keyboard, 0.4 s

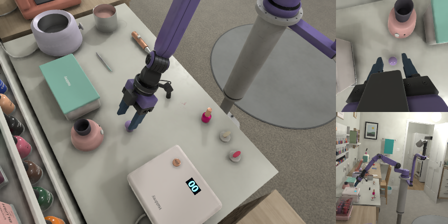R -81 625 348, -40 87 -30, -60 0 80, 54. Camera 695, 6 86 51, 100 -7 0

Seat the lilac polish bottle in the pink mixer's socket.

> d1 f24 s1 x8
